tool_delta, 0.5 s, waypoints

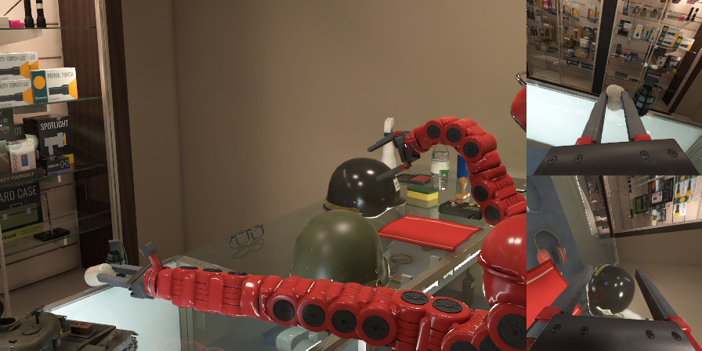R 319 397 1814, -62 51 60, -19 -84 51, 80. L -362 541 1363, -84 7 54, 50 -30 81, 27. Camera 1577, 0 23 97, 100 2 0

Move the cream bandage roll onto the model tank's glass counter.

R500500500 L486508503506504495499
